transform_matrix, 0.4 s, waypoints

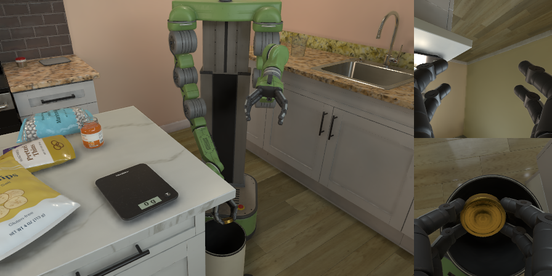R 474 62 451, 45 30 -84, 55 -83 0, 43, tips 19 -29 146, 18 29 146, -18 29 146, -18 -29 146. L 638 182 1061, 78 -13 -61, 17 99 0, 90, tips 19 53 147, 18 -53 147, -18 -53 147, -18 53 147. Camera 1594 116 1479, -88 -11 -47, -13 99 0
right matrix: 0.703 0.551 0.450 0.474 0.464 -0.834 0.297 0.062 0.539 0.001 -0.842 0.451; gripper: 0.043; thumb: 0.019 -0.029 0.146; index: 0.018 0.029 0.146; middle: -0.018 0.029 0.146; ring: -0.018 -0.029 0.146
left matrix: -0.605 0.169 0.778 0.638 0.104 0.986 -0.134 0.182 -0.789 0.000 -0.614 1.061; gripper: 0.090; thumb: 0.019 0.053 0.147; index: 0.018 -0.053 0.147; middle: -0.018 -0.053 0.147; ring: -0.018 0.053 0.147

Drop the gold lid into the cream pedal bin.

right matrix: 0.703 0.551 0.450 0.475 0.464 -0.834 0.297 0.061 0.539 0.001 -0.842 0.450; gripper: 0.029; thumb: 0.018 -0.023 0.145; index: 0.019 0.020 0.144; middle: -0.017 0.020 0.144; ring: -0.017 -0.020 0.144
left matrix: -0.605 0.169 0.778 0.639 0.104 0.986 -0.133 0.180 -0.789 0.000 -0.614 1.061; thumb: 0.019 0.054 0.147; middle: -0.018 -0.054 0.147; ring: -0.018 0.054 0.147
